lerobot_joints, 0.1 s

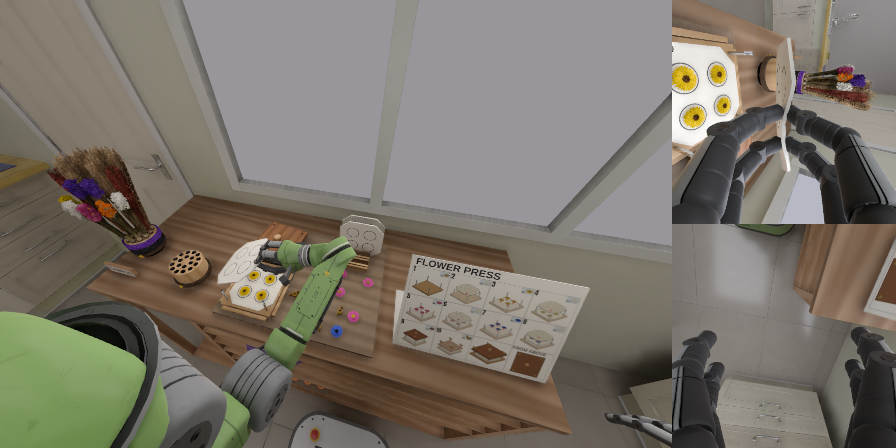R joints 66 -26 91 50 115 154 36, 236 -553 153, 0 0 -100, 98 22 0, 126, tips 18 -74 147, 18 74 147, -18 74 147, -18 -74 147. L joints -14 -27 78 54 -18 -139 -46, 451 338 217, 0 93 -37, 0 37 93, 0, tips 18 6 146, 18 -8 146, -18 -8 146, -18 6 146. Torso joints 770. Base. Camera 111 19 760, 69 18 -70, 25 -97 0
{"right_j1.pos": 66.4, "right_j2.pos": -25.6, "right_j3.pos": 91.2, "right_j4.pos": 49.6, "right_j5.pos": 114.7, "right_j6.pos": 154.2, "right_j7.pos": 35.5, "right_grip.pos": 100, "right_thumb_x.pos": 18.4, "right_thumb_y.pos": -73.8, "right_thumb_z.pos": 146.7, "right_index_x.pos": 18.4, "right_index_y.pos": 73.7, "right_index_z.pos": 146.7, "right_middle_x.pos": -18.4, "right_middle_y.pos": 73.7, "right_middle_z.pos": 146.7, "right_ring_x.pos": -18.4, "right_ring_y.pos": -73.7, "right_ring_z.pos": 146.7, "left_j1.pos": -13.9, "left_j2.pos": -26.7, "left_j3.pos": 77.7, "left_j4.pos": 53.9, "left_j5.pos": -18.3, "left_j6.pos": -138.7, "left_j7.pos": -46.2, "left_grip.pos": 0, "left_thumb_x.pos": 18.4, "left_thumb_y.pos": 6.3, "left_thumb_z.pos": 146.0, "left_index_x.pos": 18.4, "left_index_y.pos": -7.8, "left_index_z.pos": 146.3, "left_middle_x.pos": -18.4, "left_middle_y.pos": -7.9, "left_middle_z.pos": 146.1, "left_ring_x.pos": -18.4, "left_ring_y.pos": 6.3, "left_ring_z.pos": 146.1, "t1.pos": 769.9, "forward.pos": 0.0, "left.pos": 0.0, "turn_left.pos": 0.0}

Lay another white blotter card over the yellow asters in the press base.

{"right_j1.pos": 66.4, "right_j2.pos": -25.6, "right_j3.pos": 91.2, "right_j4.pos": 49.6, "right_j5.pos": 114.7, "right_j6.pos": 154.2, "right_j7.pos": 35.5, "right_grip.pos": 100, "right_thumb_x.pos": 18.4, "right_thumb_y.pos": -73.8, "right_thumb_z.pos": 146.7, "right_index_x.pos": 18.4, "right_index_y.pos": 73.6, "right_index_z.pos": 146.7, "right_middle_x.pos": -18.4, "right_middle_y.pos": 73.6, "right_middle_z.pos": 146.7, "right_ring_x.pos": -18.4, "right_ring_y.pos": -73.6, "right_ring_z.pos": 146.7, "left_j1.pos": -13.8, "left_j2.pos": -26.6, "left_j3.pos": 75.5, "left_j4.pos": 52.7, "left_j5.pos": -18.9, "left_j6.pos": -136.6, "left_j7.pos": -44.7, "left_grip.pos": 0, "left_thumb_x.pos": 18.4, "left_thumb_y.pos": -6.0, "left_thumb_z.pos": 139.9, "left_index_x.pos": 18.4, "left_index_y.pos": 11.0, "left_index_z.pos": 136.9, "left_middle_x.pos": -18.4, "left_middle_y.pos": 9.8, "left_middle_z.pos": 137.0, "left_ring_x.pos": -18.4, "left_ring_y.pos": -11.7, "left_ring_z.pos": 136.3, "t1.pos": 769.9, "forward.pos": 0.1, "left.pos": 0.2, "turn_left.pos": 0.0}
